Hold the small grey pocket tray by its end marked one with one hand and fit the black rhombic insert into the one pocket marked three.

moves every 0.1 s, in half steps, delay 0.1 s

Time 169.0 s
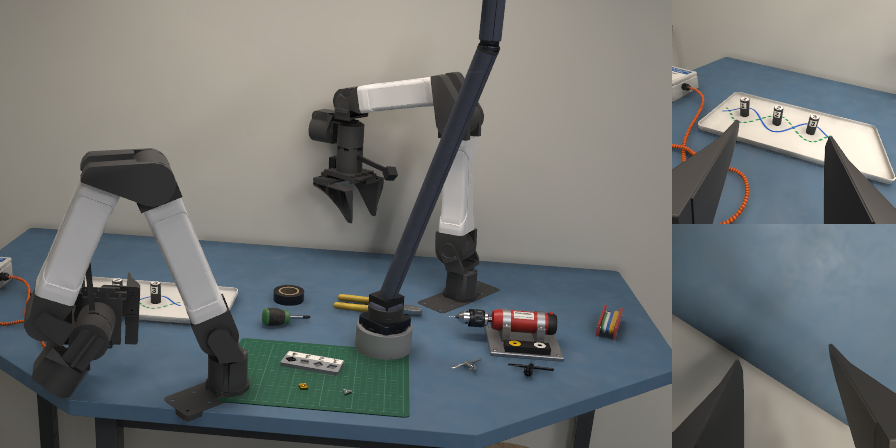C519 R518643679499600500429499429075 L410640573487513598599506512075

hold
R500498494501494499500 L508496506497506508500
R502498485501486499500 L517490517492516521500
R506494471506472497500 L539482532484534542500
R511492458507456496500 L564478550475556562500
R514488447512442495500 L589480560471576579500
R516488443513434494493 L607486563471592590493
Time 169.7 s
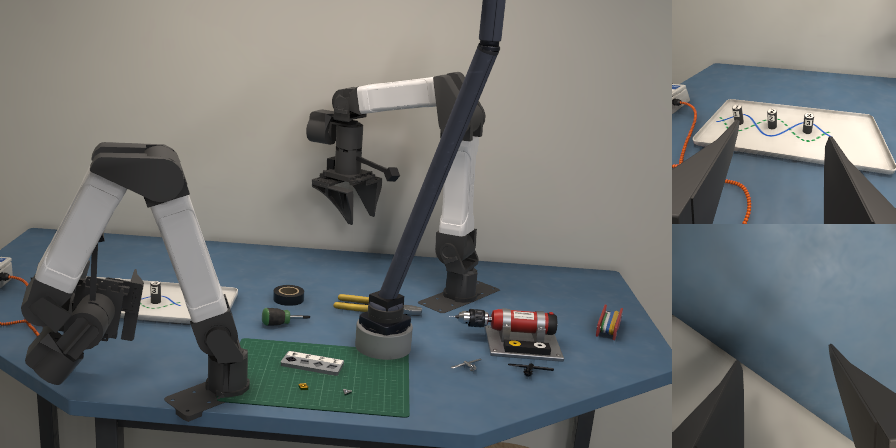C519 R518642674499600501439500421075 L415637578500519598596526495075

R519486440513428494500 L620496556473602596500
R522486440513426494500 L626502548478610598500
R524488443514426495500 L627510534483616598500
R523488445514424495500 L623516521490618597500
R523488447514424495500 L617520508497622596500
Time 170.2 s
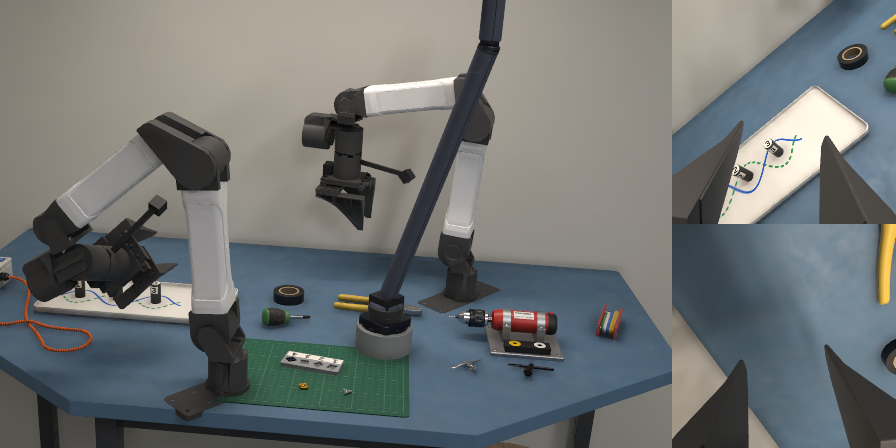C519 R520640661498600508479507403068 L436634591541543581544568441068

R520488450514424498500 L612522499503624594500
R521488452514424498500 L605522489511624590500
R521486452514424501500 L600522483515626586500
R521486452514422501500 L593524475522628582500
R521486452513420502500 L588524472527630578500
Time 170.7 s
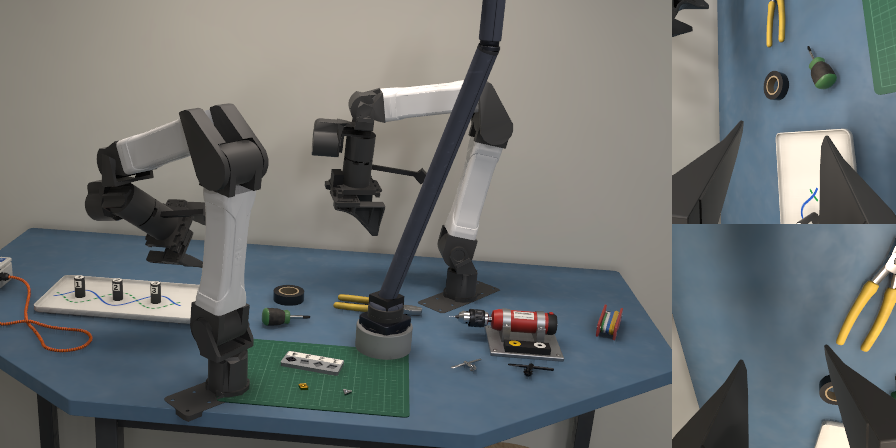C519 R523638649492599512526514404068 L459635593560568543455573448068

R523488450513418502500 L583524466533632573500
R523488450514418504500 L577524463537632569500
R524488449514416504500 L572528457540634563500
R524488449514414506500 L568532453542634556500
R524488449512412508500 L564540446541636552500
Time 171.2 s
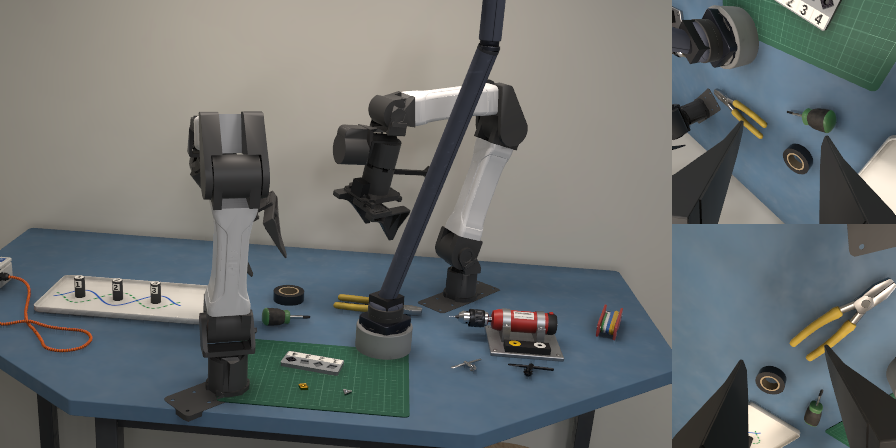C519 R527636637482598511569520430068 L479638586552585511416549522068

R524488446512410511500 L558546442543638548500
R524488446512410511500 L550554442543638542500
R523488445511412512500 L543562443543636536500
R521488449509416513500 L536568447539630532500
R518488451509424513500 L531570454537618526500
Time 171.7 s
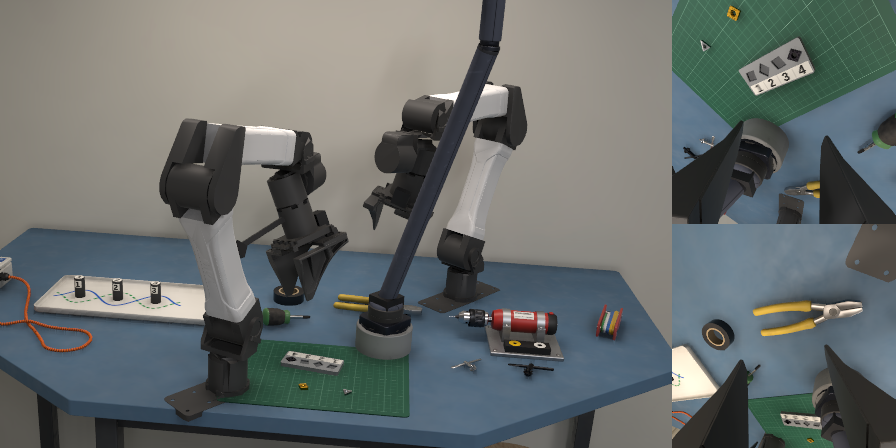C519 R533634625473596502594527478068 L493647571531595493462519590068

R514490458506436513500 L522564464533600522500
R509490465506448513500 L518554476527582516500
R504492475504462510500 L513542488522560510500
R501494483502474509500 L511528498517542507500
R496496490503484506500 L508518503513526502500
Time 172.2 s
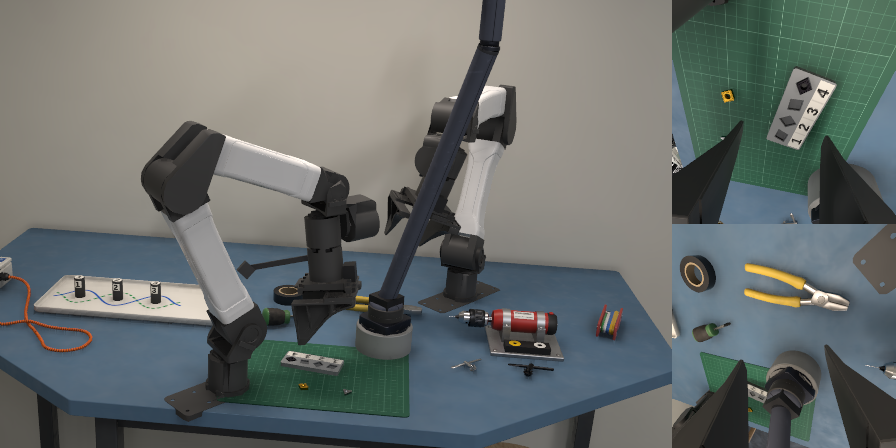C519 R537633618468595494594533514068 L496658561514599493518505598068

hold
hold
hold
L504502507
L511512509506498497500
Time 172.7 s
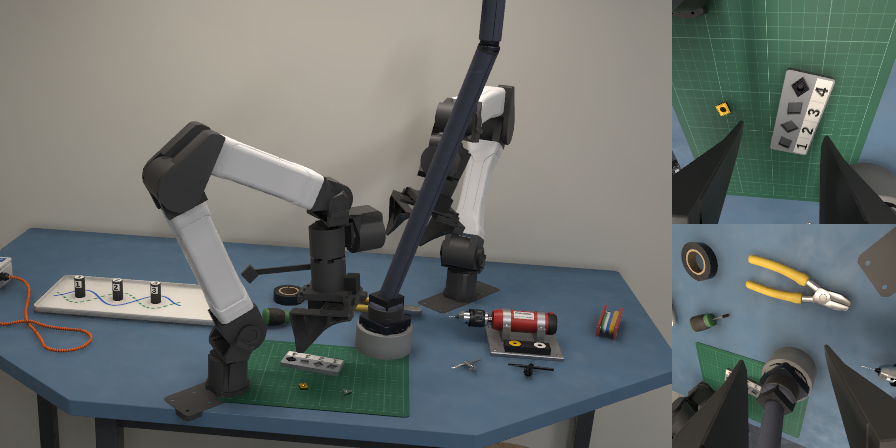C519 R537632617467594493593533518068 L497659561513599495525501597068

L520522514509496498500
L526534517510494496500
L529538520510494493500
L524536518
L520532517509496492500
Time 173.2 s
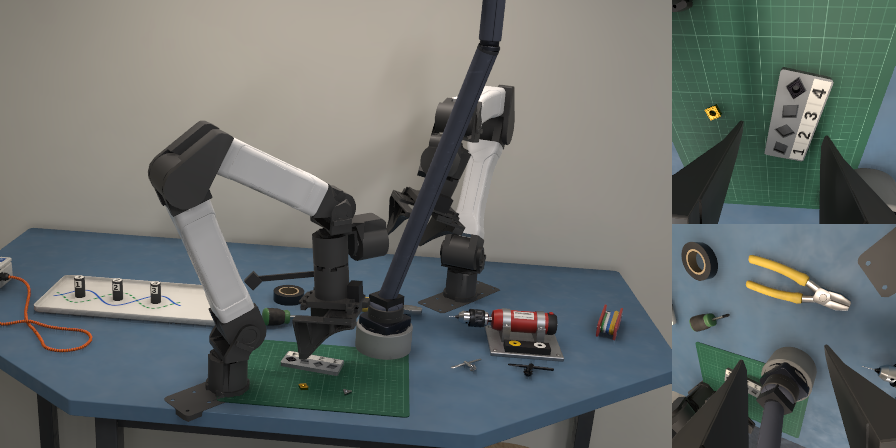C519 R537632617467594493593533518068 L499664562512599498524499597068

L516526512
L514524509
L509520508
L508516506
hold
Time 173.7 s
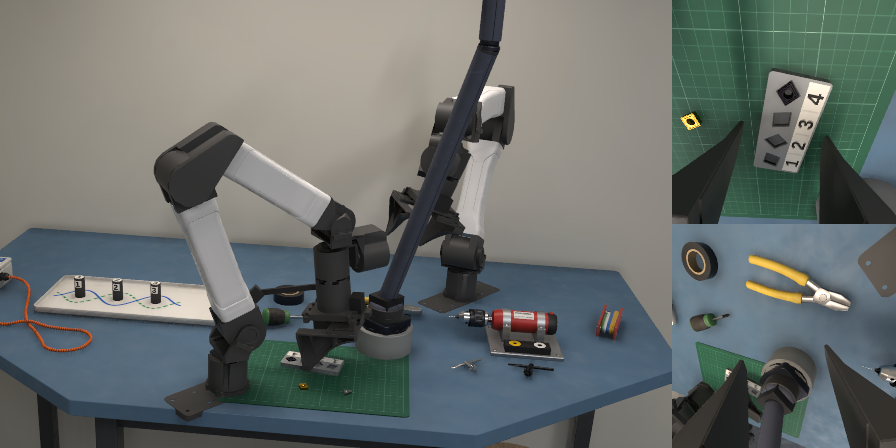C519 R537632617467594493593533518068 L500669564514599500524496597068

L507506505
hold
L503502503501498499495
hold
hold
hold
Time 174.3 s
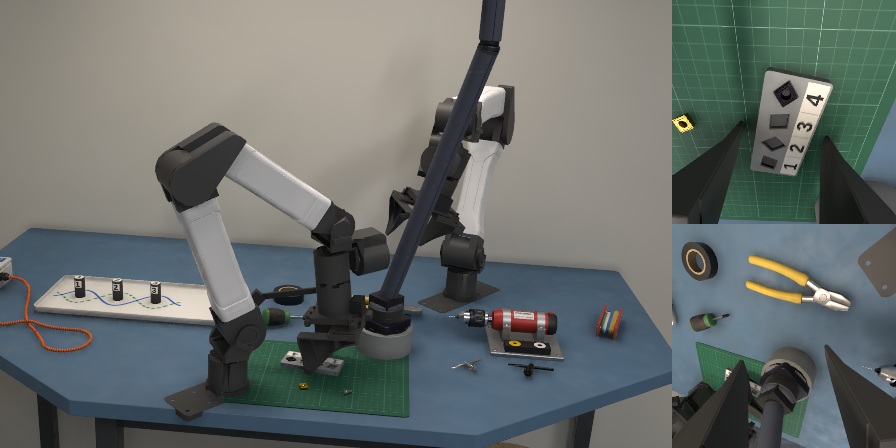C519 R537632617467594493593533518068 L501669564515599501523496597068

hold
L501502501501498499495
hold
L501502501501498499495
hold
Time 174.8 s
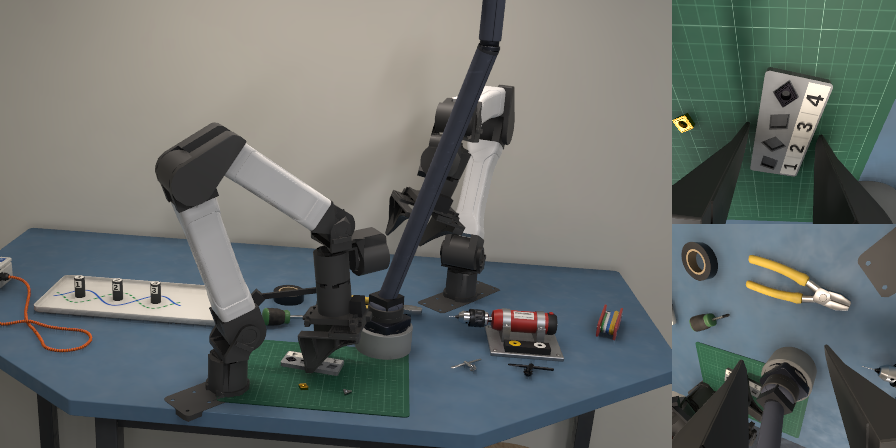C519 R537632617467594493593533518068 L501670564515599500523496597053

L503500506503498500495
hold
L503500506503500500495
hold
L504500504501500499495
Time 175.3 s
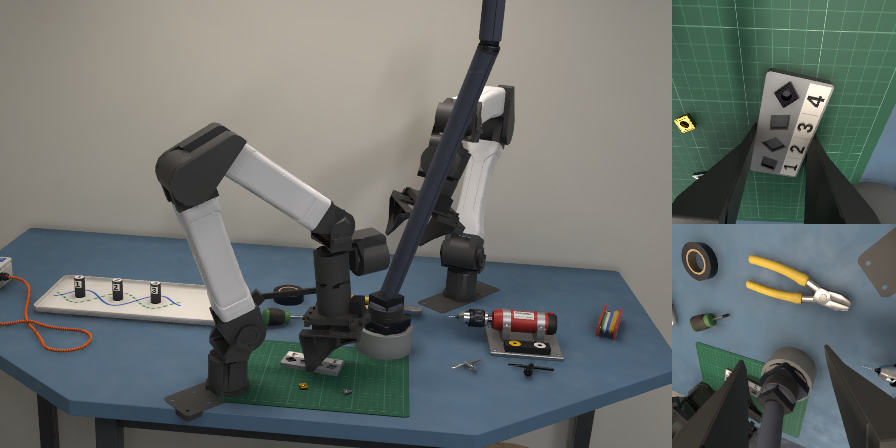C519 R537632617467594493593533518068 L501670564515599501523496597045

hold
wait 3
R501500489504488504500 L503492503501502499500
R505500479507478505500 L503486497501508499500
R515504465512462505500 L507486483500520500500
R521504454517450507500 L510492467499532501500
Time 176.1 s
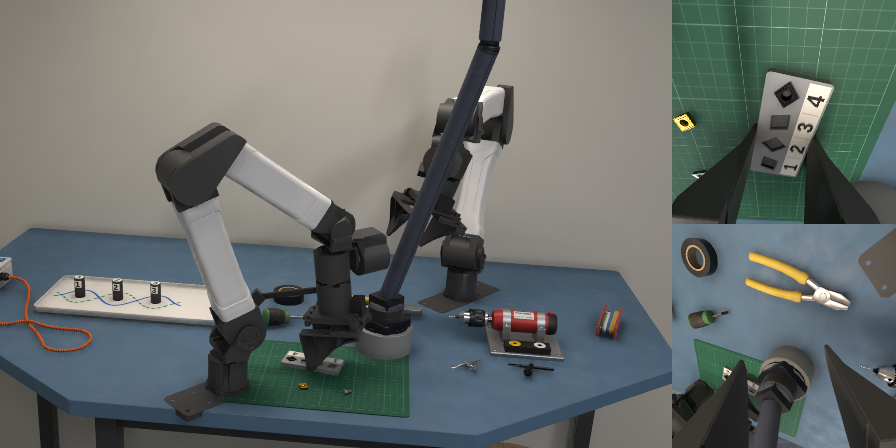C519 R538633616467594493591533524068 L502669564516599501524495597044

R527506443522440510500 L521496454499540501500
R531506435523434511500 L534498451500540500500
R532504431526430514500 L548500455499530499500
R531500429525430516500 L556500461500516497500
R532498428523432517500 L564502472499498496500
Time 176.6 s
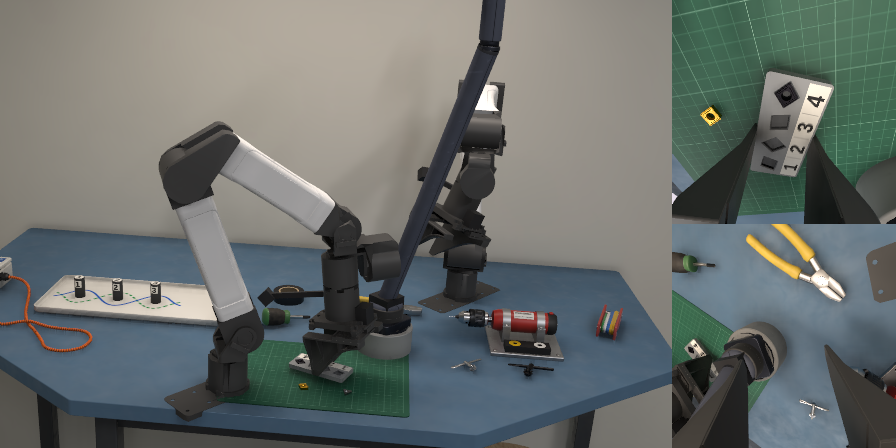C519 R545635605467594494574530560068 L506668556514599497546496589044

R534498427523434517500 L569502481500480494500
R535496425523436520500 L573502488500464494500
R537496424521438521500 L573500491500452494500
R537496424520440520500 L567500491500442494500
R537496424519442521500 L560500489499438493500
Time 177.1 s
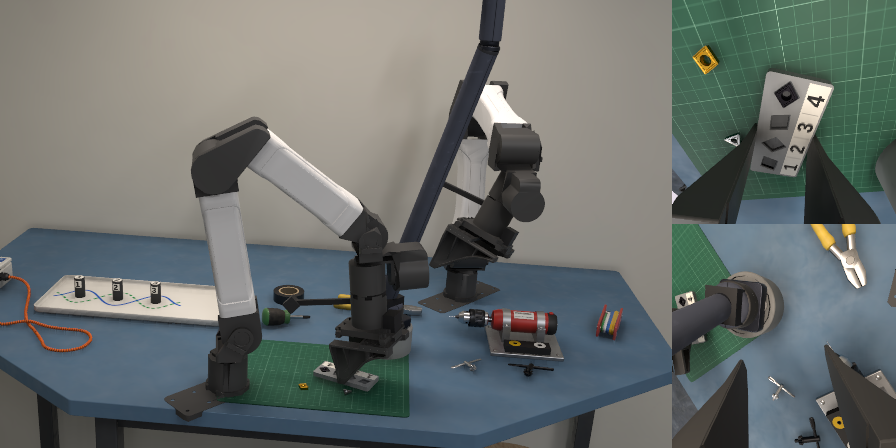C519 R555635591460592493538523590068 L519668552516599498534496594044

R537496424517444522500 L550502487500440494500
R535496423517446522500 L540502485499446496500
R534496421516448524500 L528506489500460497500
R531496418514450522500 L513510494501472499524
R527496417513454523500
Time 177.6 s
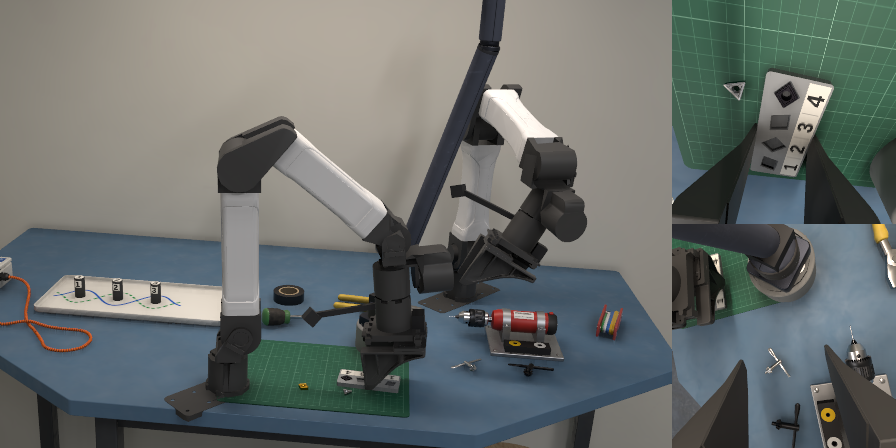C519 R562635579454588490508515598068 L526669550517599502509497600046

R523496412513458523500 L503504489494488500500
R515498412513462523500 L501494480
R506500411512466522500 L497478479489496499500
R494506412512472522500 L486468475494524505500
R481512413510478520500 L467464478505558512495
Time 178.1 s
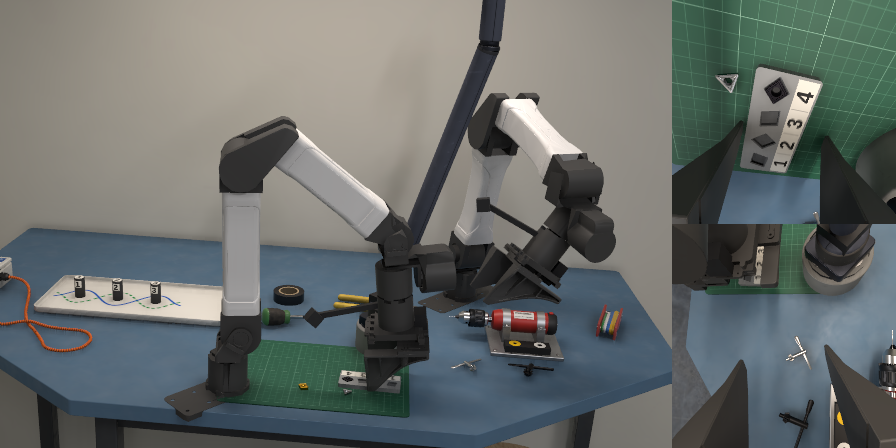C519 R566636564447583487485507599068 L526667551518598505505494600068

R462520416508486517500 L447466480513590523500
R442528420505496514500 L434470484518612529495
R423538429504504510500 L431470489521618532500
R411550440503512506500 L435468496521618532495
R403558455500518503500 L442470501518604529500
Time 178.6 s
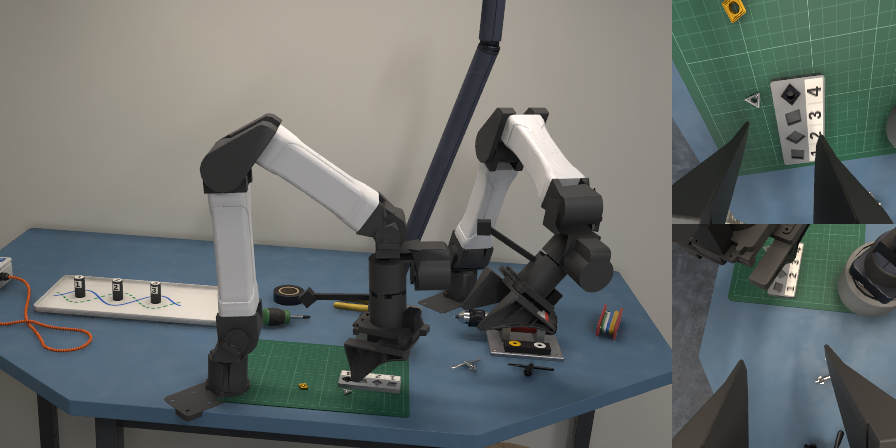C519 R557642551441580490483499599068 L519661545511599504554490584054

R403560469500522500500 L452474506516588526495
R409560482497524497500 L461482508513568521500
R420556491496524496500 L473488508510550518495
R438550497495520494500 L481492509508532512500
R453544499495516494500 L491494508505518506495
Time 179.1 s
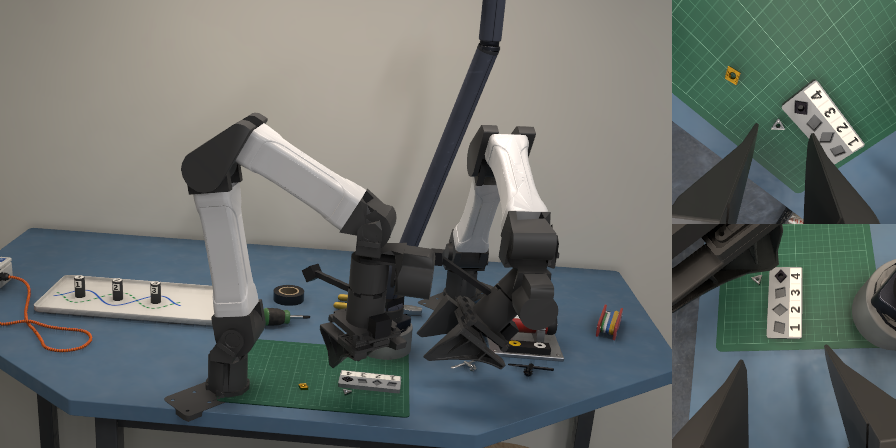C519 R539653548440580501499498600068 L513657544502600509586494550044

R469534498496512493500 L495496507504510504500
R480526499497508494500 L497498505503506503495
hold
L498498504501504501495
R502508496
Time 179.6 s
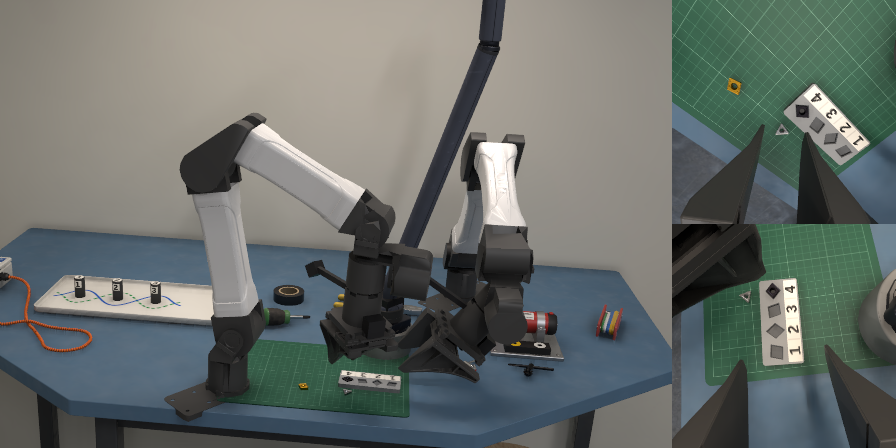C519 R533658549442581504506499600068 L512657545500600510589495545029

L498498504503502500495
R503506497
L497498503503502500497
R501508499497502497500 L498500504503498500500
R497516497493508495500 L508504509500484497500
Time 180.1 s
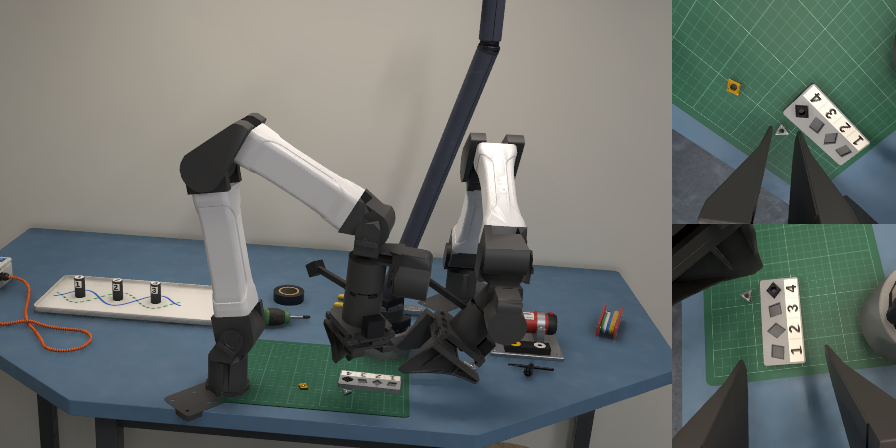C519 R533658548442581504506499600068 L512657545501599510589495545021

R493528495488514495500 L519510515499468496500
R492540497485518495500 L524516518497460494500
R492546497485518495500 L526520517499458493500
R496544496488516495500 L519524515502462493500
R497538494 L513526515503468495500
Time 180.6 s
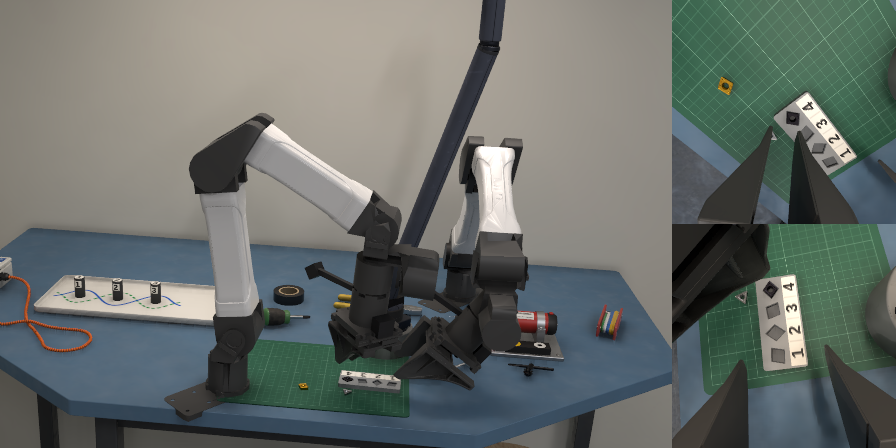C519 R531662549443582505512503599068 L514659548499600510580495559021

R500534494492506497500 L511528512502474496500
R502530496 L508530509500480497500
R502526496 L508528503497486497500
R503522495495502497494 L509524498496490496500
L507518493
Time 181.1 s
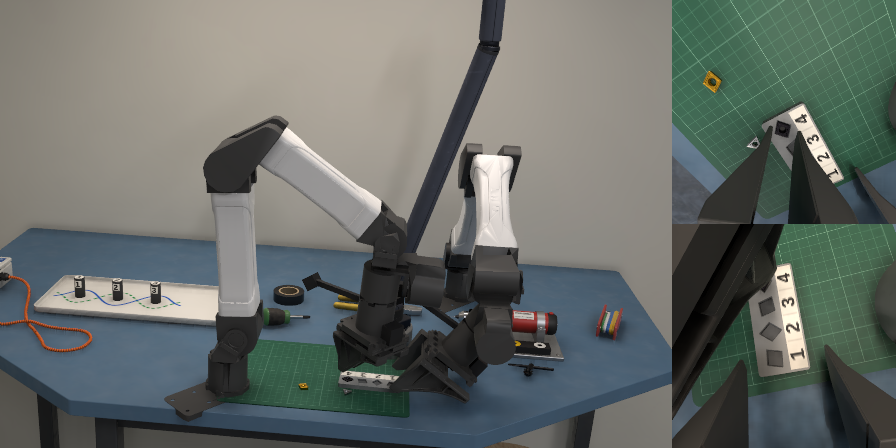C519 R531668548444583504515506599068 L515665550498599510572494570021

R502512496497502497494
R502508496497502497494
hold
R503506497497502497494
hold
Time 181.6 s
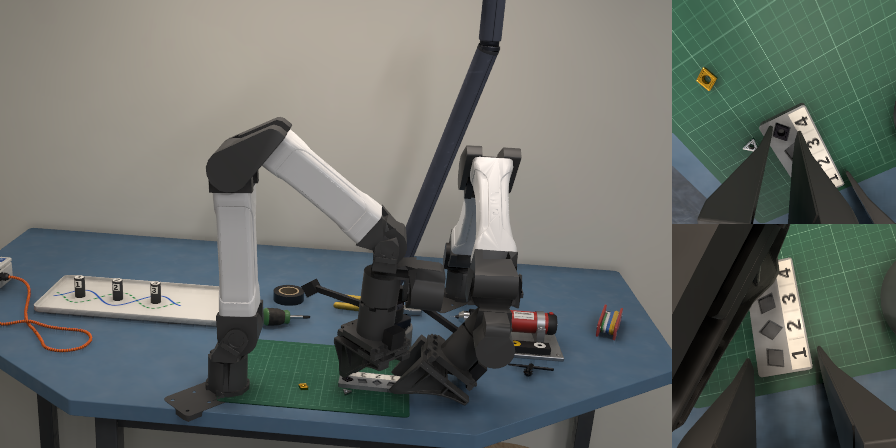C519 R531668548444583504515506599050 L515666550500600509571494570021

R501506499499502499494
hold
R501504499499502499494
hold
R501504499499502499494
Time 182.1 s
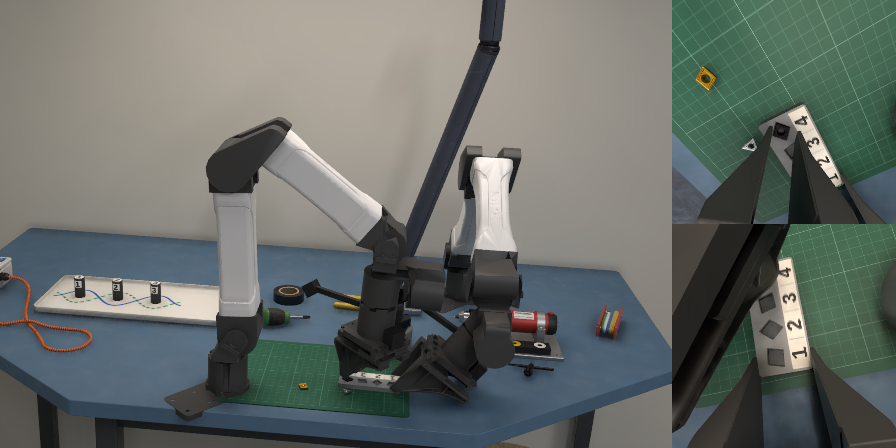C519 R531669548444583504516506599044 L515666550500600509571494570021

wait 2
L502506496496498501500
L500508494
L500510494496498504500
L500510494
L500512497498498504500
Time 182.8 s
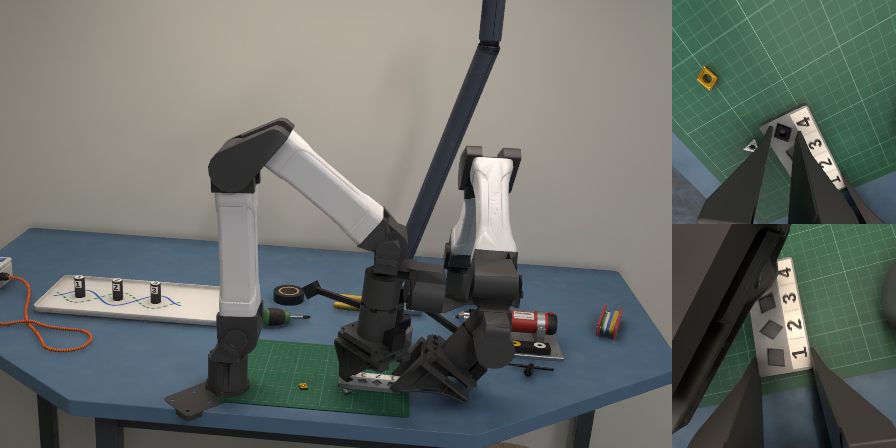C519 R531669548444583504516506599044 L515667549498600508570496571021

L503510497
L503508497
hold
L503506497
hold
L503504497499498499494
L501502499
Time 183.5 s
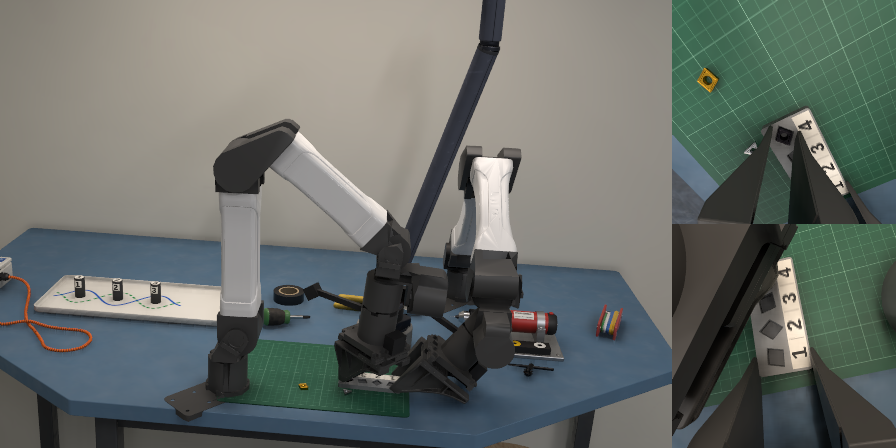C519 R531669548444583504516506599044 L515668549496600508571497571020

L497500500499500501494
hold
L500500500499500501496
hold
hold
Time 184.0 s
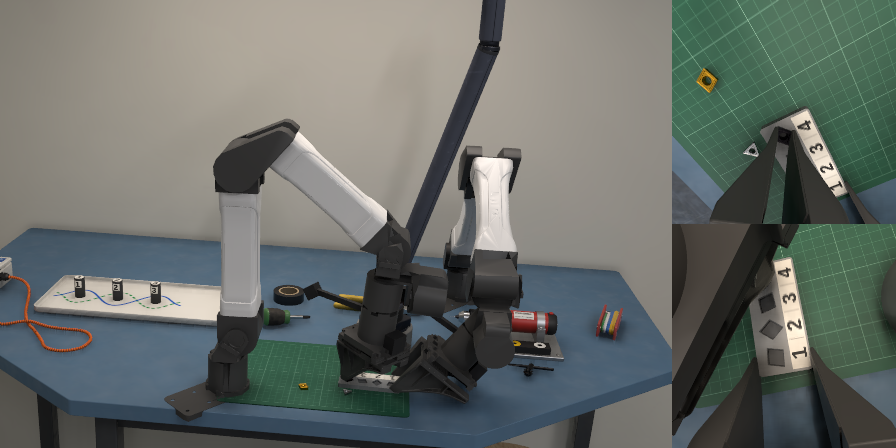C519 R531669548444583504516506599044 L515667550496600508570497571011

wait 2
L500494500
L500486500500500500500
L500482500
L500478500501504501500
L507478499503520503500
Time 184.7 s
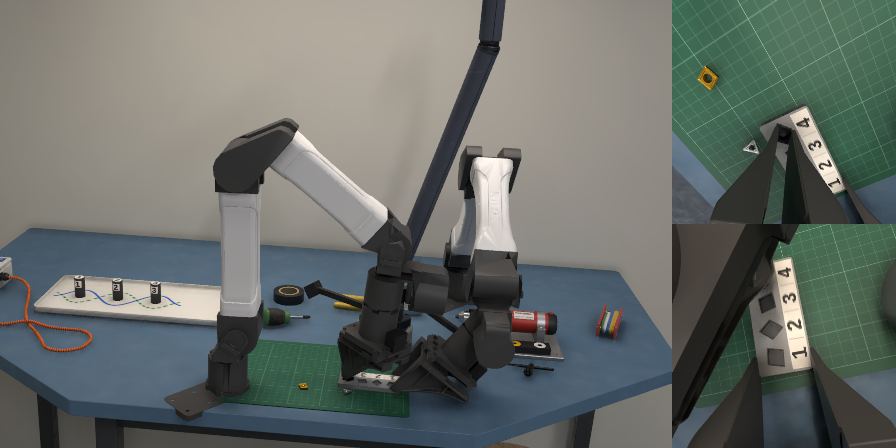C519 R531669548444583504516506599044 L515666550497600508570496571011

L516478499505538503500
L524482500506552500500
L528488502507560499500
L525492504506564495500
L522496504505568493500
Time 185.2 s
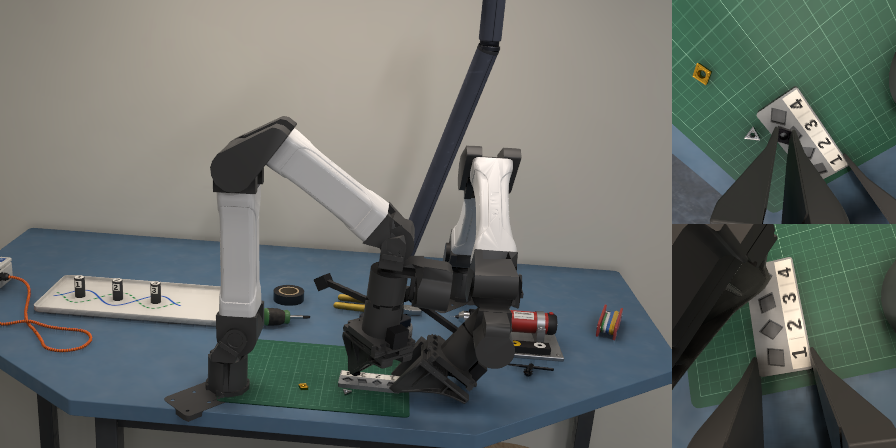C519 R531669548444583504516506599044 L518663548499599510584496555011

L520502504504568496500
L520506504506566500500
L518508502505554503500
L517510504505540503500
L513506502506526500500
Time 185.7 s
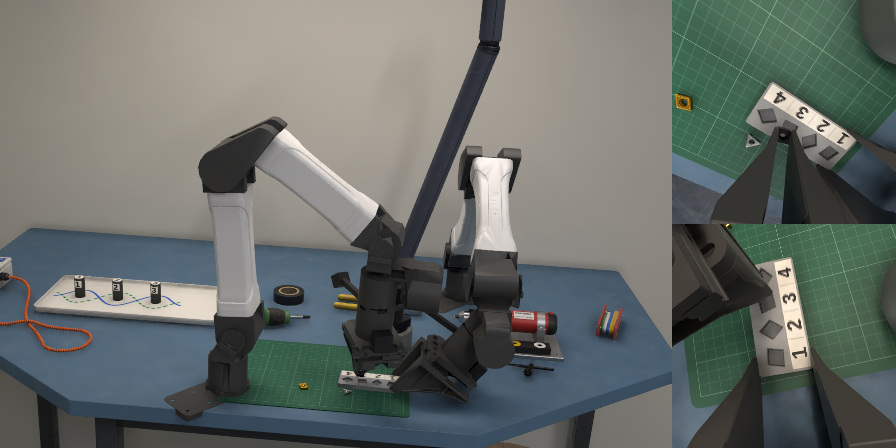C519 R531669548444583504516506599044 L521664548503599512598495520011

hold
L508502503
hold
hold
hold
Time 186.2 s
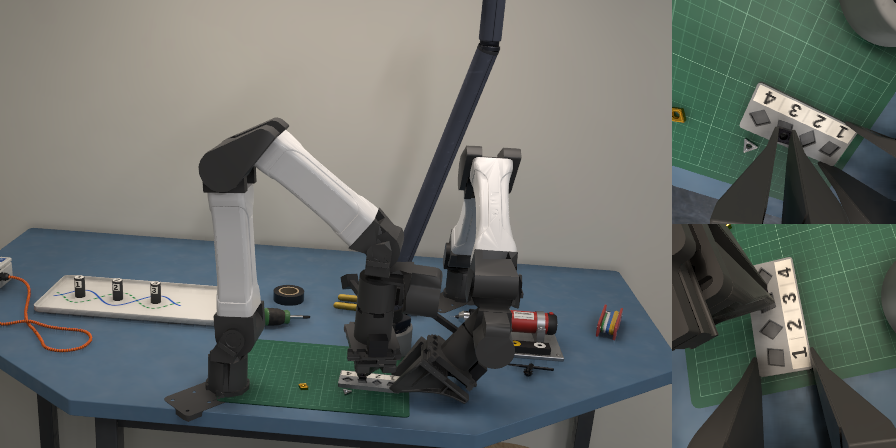C519 R531669548444583504516506599044 L521664548503599512599495515011

L503506503
L503512506503502497500
L503512506
hold
L505506503
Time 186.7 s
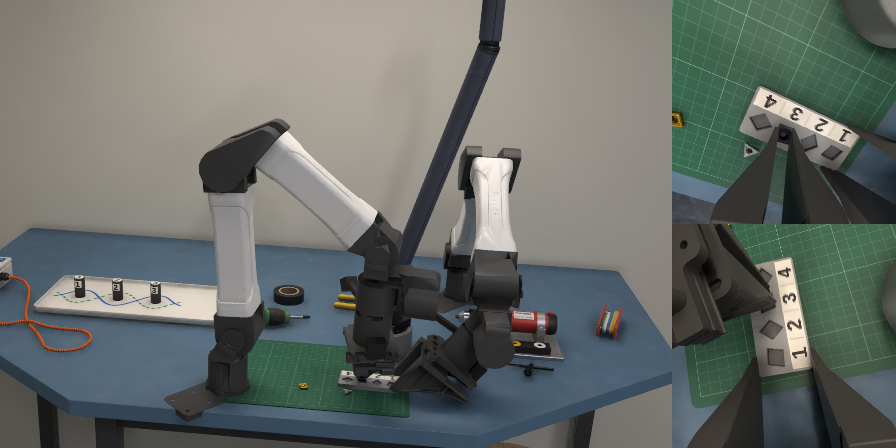C519 R531669548444583504516506599044 L521666549504599513599495514011

L507506502
L505508503
L505508503
hold
hold
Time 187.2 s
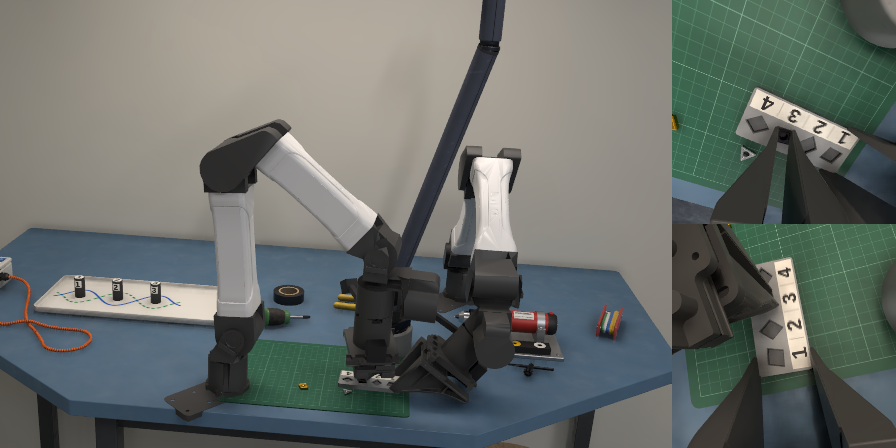C519 R531669548444583504516506599044 L521667549504599513599494514011

hold
L503504500501502499510
L503504500501502499509
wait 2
L501496501
L499486501501500501500
R501502499499500499514 L497476503
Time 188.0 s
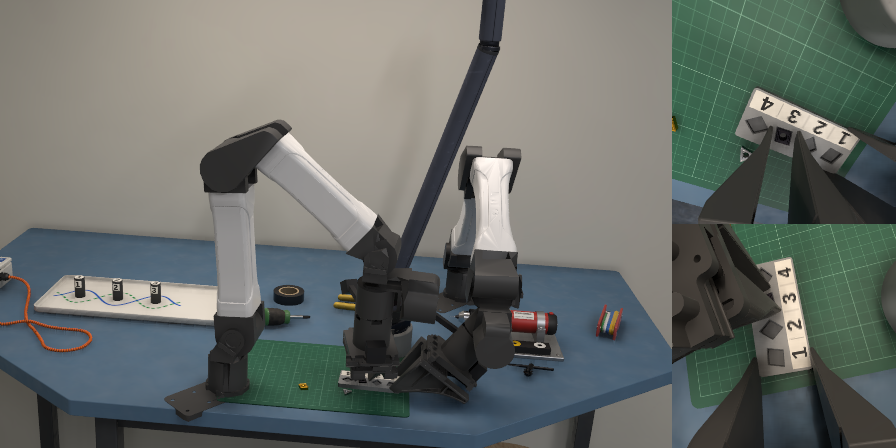C519 R531669548444583504516506599044 L522667549505599514599493514020

R504500499 L497472503
R509490498497500500500 L493472504
R514478498 L491476502
R524466500497498500500 L493480501497490500500
R538456501496496498500 L497486497492470491500
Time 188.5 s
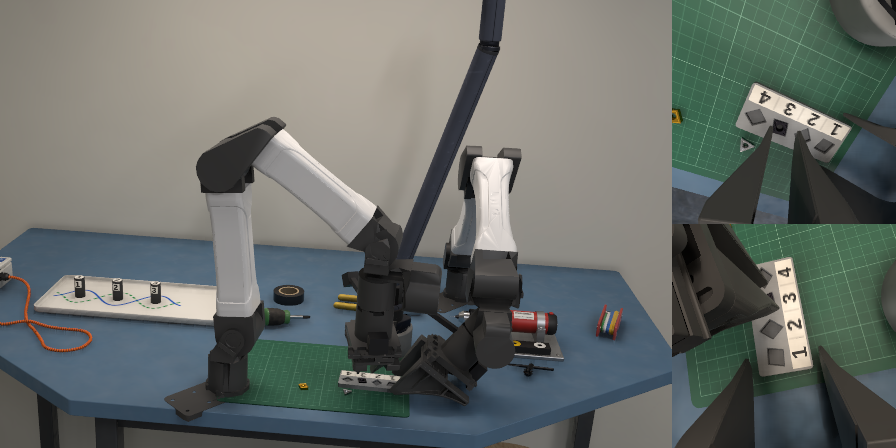C519 R532667547444583503515507599058 L522662549505599513599493514020

R554448503494492500500 L499490493487448485540
R564438502493490501500 L501492489484426479540
R574432501490488501500 L504494486483412478537
R576428501489486502500 L506494486481402476500
R575424503486486502500 L508496488480398478500
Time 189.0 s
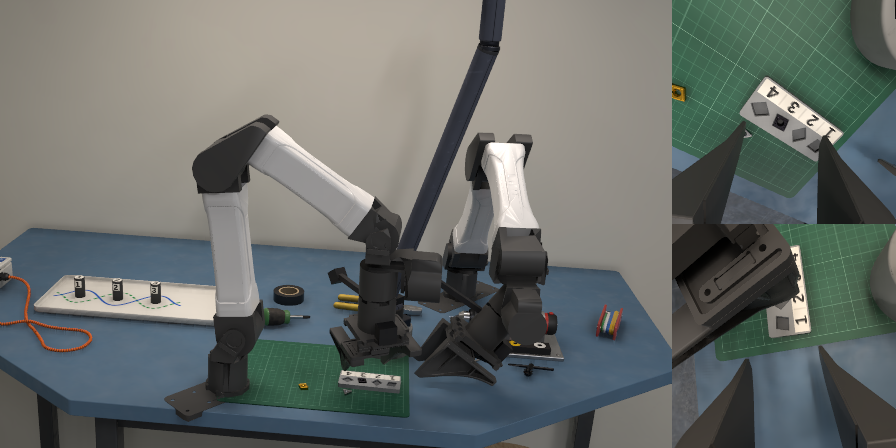C519 R543657546444583493507513599058 L522660549510599510589487544068

R575424503486486502500 L509500489479396479500
R571426504486486502500 L510504491476396482500
R566430508486488502500 L514506495475396484500
R558434507486490502500 L519504497474402486500
R549444510489490502500 L520504498475414487500
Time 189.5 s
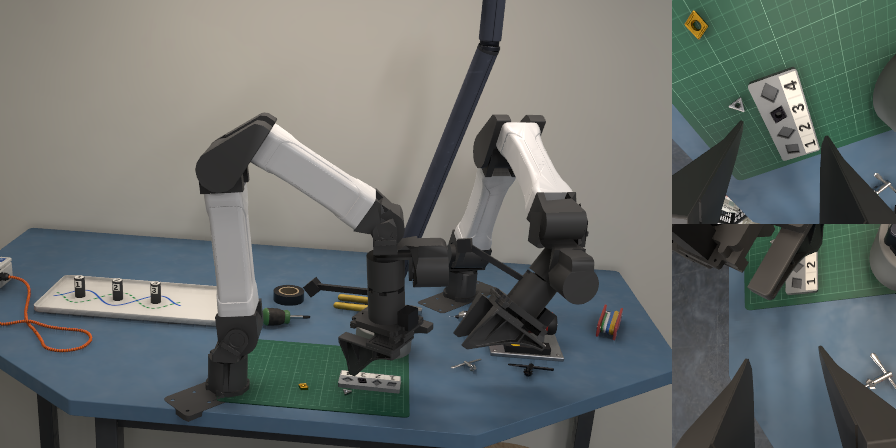C519 R560643545447582478495523597058 L523661549515599506542488590068

R536454508491494502500 L518504500478430490500
R525466507493496501500 L517502498482448492500
R512476505494498503500 L514502495486464494500
L512500495
hold
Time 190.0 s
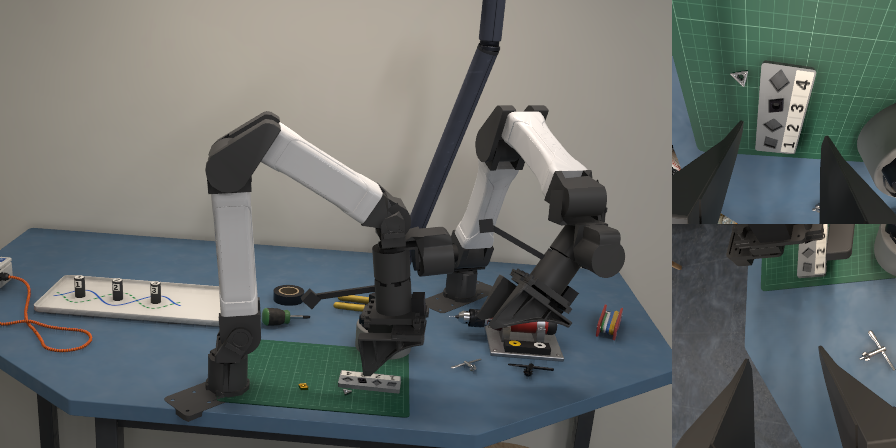C519 R565637546448581472491528596058 L525661550518598503512495599068

hold
R498494504
L504504496497498500500
L504510496
L506516495496498501500
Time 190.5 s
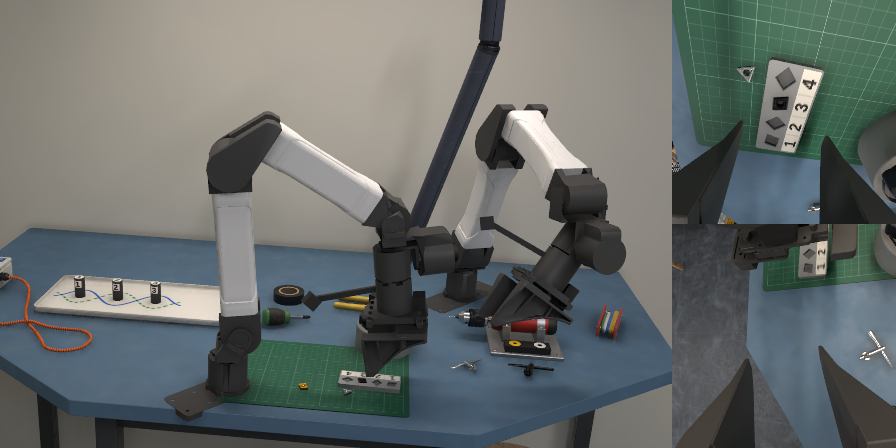C519 R566637546448581471491528596058 L525661550518598502509497599068

L506522495496496501500
L506524495
L507526496
L507526496
L509526498
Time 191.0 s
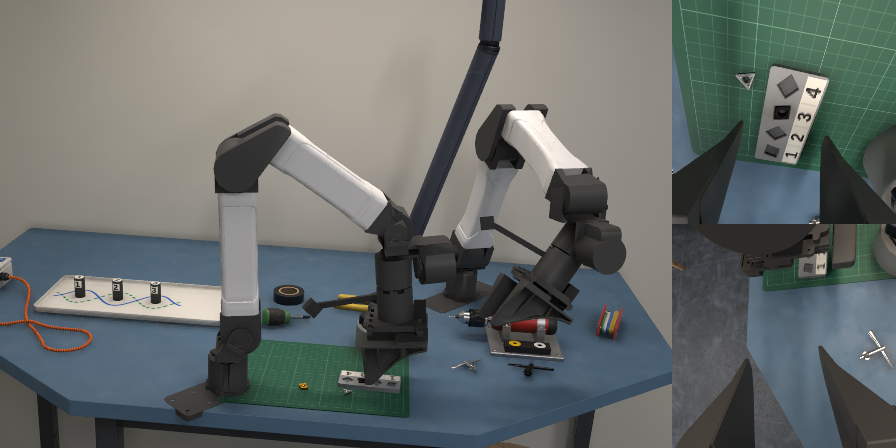C519 R566637546448581471491528596058 L525666549516599501509498600068

L509522498
L510520499
hold
L509510498
hold
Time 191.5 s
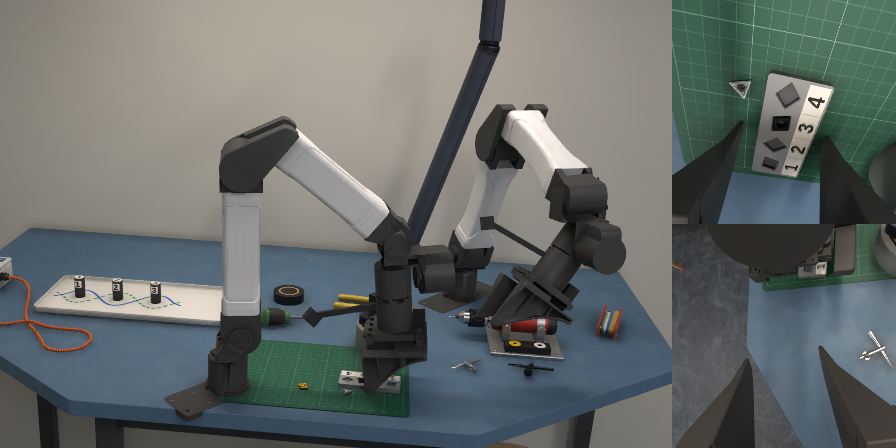C519 R566637546448581471491528596058 L525669550516599501508498600068

hold
L503502497499498499495
hold
L503502497
L503502497497498500495
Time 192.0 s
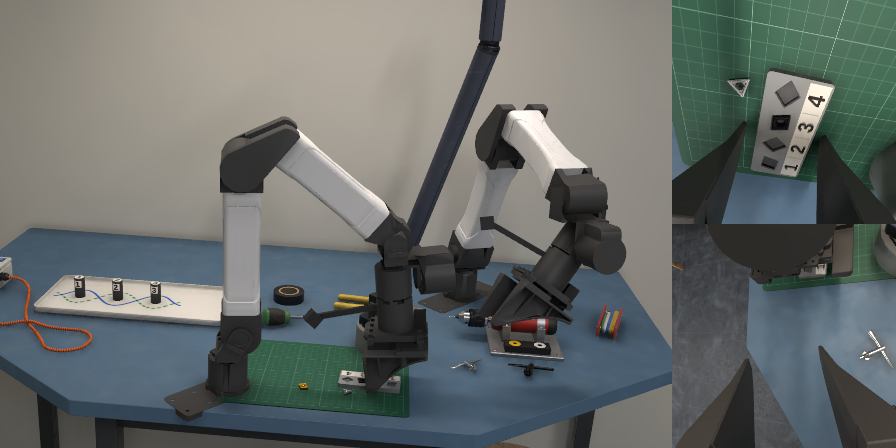C519 R566637546448581471491528596058 L526669549517599501508498600063

hold
L503502497497500500495
hold
L502502496497500497495
hold
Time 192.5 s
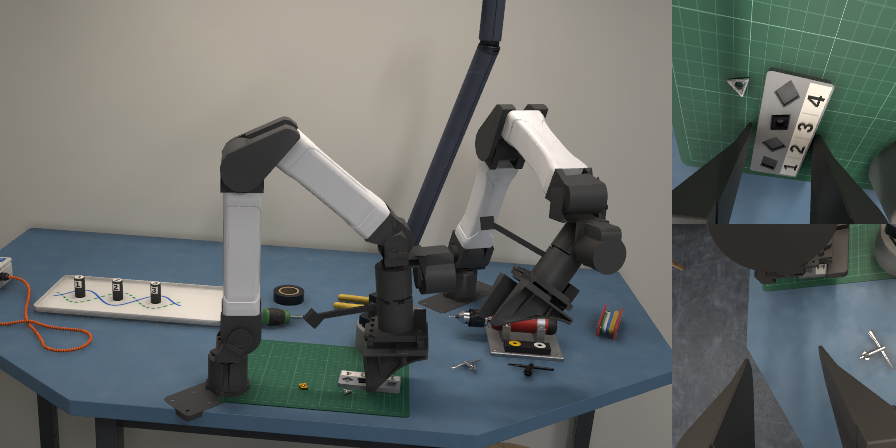C519 R566637546448581471491528596058 L526669550517599501508498600049

L502502496497500497495
L502502496497500500500
L502502496497500500495
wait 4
L500494497499502501500
L496486498499508501500
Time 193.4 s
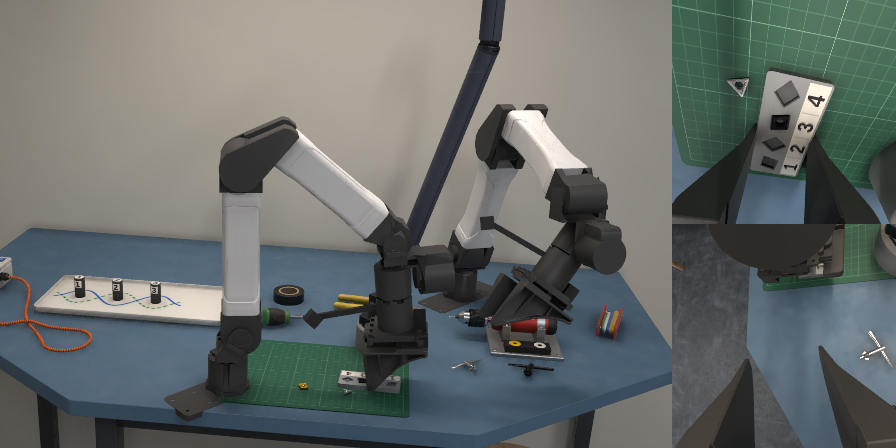C519 R566637546448581471491528596058 L526669550517599501508498600044

L486486502500520503500
L470490505500536503500
L456496507500550506500
L446500508500560506500
L441500509500560506500
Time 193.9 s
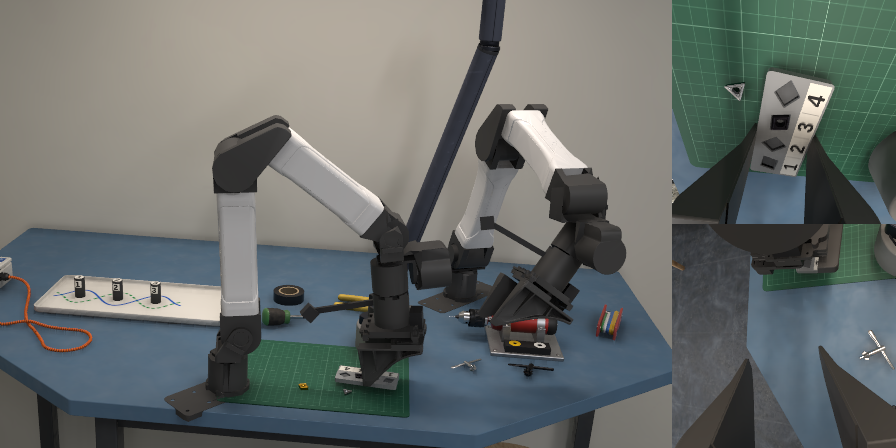C519 R566637546448581471491528596058 L522667551517599499521497598044

L439500509500556503500
L434498510500542503500
L431500513
L431500519500510503500
L432500526498496504500
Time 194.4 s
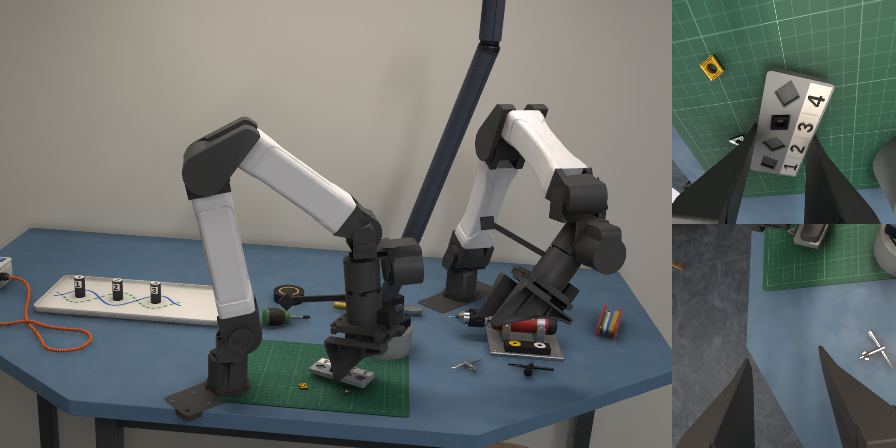C519 R566637546448581471491528596058 L511667553516599496544496590044

L436500536498484504500
L442502544498476504500
L451502547498472504500
L459502544499474501500
L477506534
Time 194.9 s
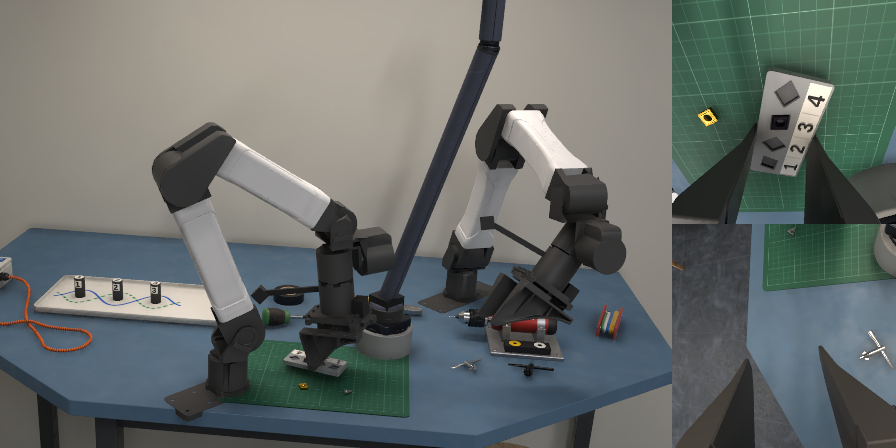C519 R566637546448581471491528596058 L501667561515599499530497595044

L492508521500492497517
L502506509
L507500502500502497500
L506486500
L501470499
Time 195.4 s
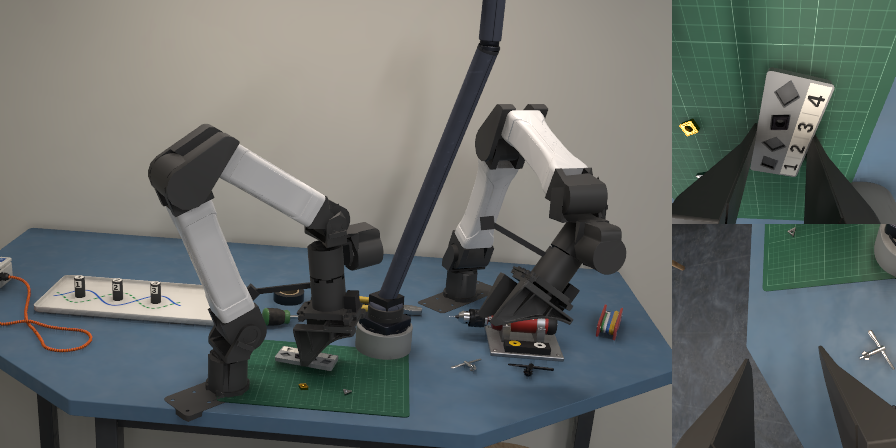C519 R566637546448581471491528596058 L499668565515599500524496597044

L496448501499504499500
L486434502497508503500
L470424505497516505500
L457422509497522508500
L450434510495526510500
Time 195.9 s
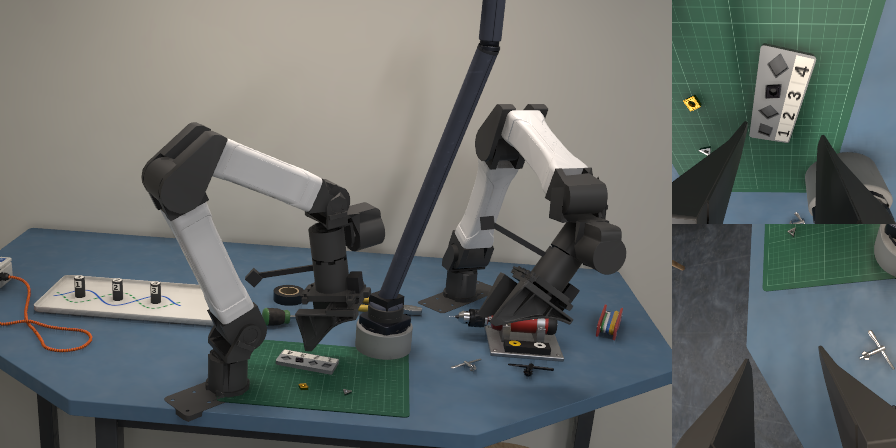C519 R566637546448581471491528596058 L500657567519598502526493596061

L453450507495526510500
L463470501495524510500
hold
hold
hold
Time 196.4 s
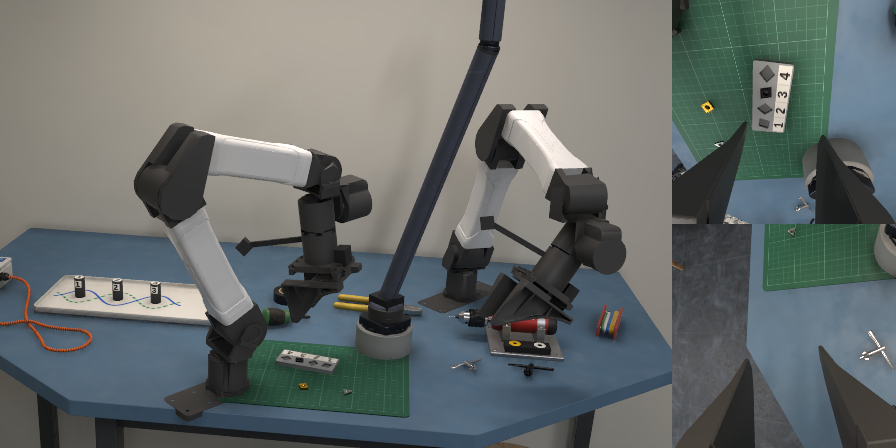C519 R566637546448581471491528596058 L493649570515599500536495593061

hold
L499498496497502500500
hold
L500498497
hold
